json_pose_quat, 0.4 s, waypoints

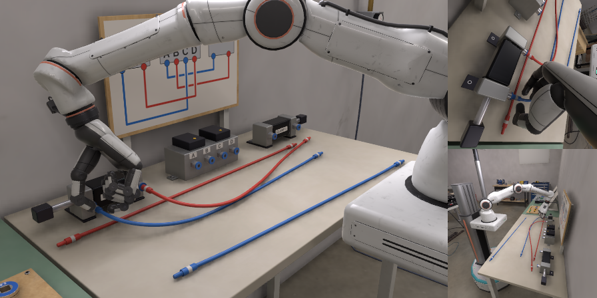R 611 402 40, -13 41 -90, -29 -89 -36, 12, tips 25 43 156, 25 89 156, 9 62 104, -14 58 92, -31 55 84. Base. Camera -126 802 473, 65 -68 -34, -72 -69 -1
{"arm": {"position": [0.611, 0.402, 0.040], "rotation": [0.200, -0.967, 0.128, 0.096], "gripper": 0.012, "thumb": [0.025, 0.043, 0.156], "index": [0.025, 0.089, 0.156], "middle": [0.009, 0.062, 0.104], "ring": [-0.014, 0.058, 0.092], "little": [-0.031, 0.055, 0.084]}, "base": [0.000, 0.000, 0.000]}

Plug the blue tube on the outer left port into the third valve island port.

{"arm": {"position": [0.609, 0.394, 0.055], "gripper": 0.010, "thumb": [0.025, 0.044, 0.155], "index": [0.024, 0.089, 0.156], "middle": [0.009, 0.062, 0.106], "ring": [-0.014, 0.057, 0.093], "little": [-0.030, 0.055, 0.085]}}
